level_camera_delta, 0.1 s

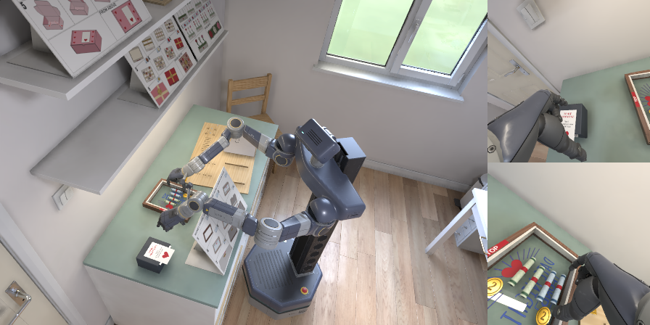R -240 1371 1154, 0 100 0, -94 0 34, 52, tips 15 1 124, 15 92 125, 7 43 74, -10 40 66, -22 39 59. L -207 1220 810, -4 99 13, 98 2 17, 64, tips 15 7 125, 15 -101 125, 6 -44 74, -9 -40 66, -21 -40 60. Base. Camera 1422, 7 70 71, 100 -9 0

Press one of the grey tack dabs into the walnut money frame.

R500487500499500499502t500500499i500501500m500500500r500500500l500500500 L500500500500500500499t501500500i500500500m500500500l500500500 B500500500
